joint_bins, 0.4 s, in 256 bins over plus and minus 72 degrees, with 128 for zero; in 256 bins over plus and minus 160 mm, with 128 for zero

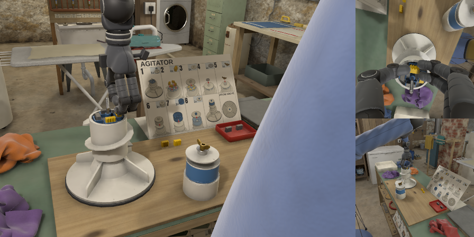R joints 121 31 -120 111 -69 19 -7, 726 -143 231, 1 0 -100, -99 12 -1, 16, tips 0 -21 159, 15 15 159, -15 19 161. Torso joints 670. Camera 64 217 576, 68 -58 -44, -63 -77 5

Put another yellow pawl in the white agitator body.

127 128 128 128 129 127 128 2 128 128 128 128 128 128 128 128 128 128
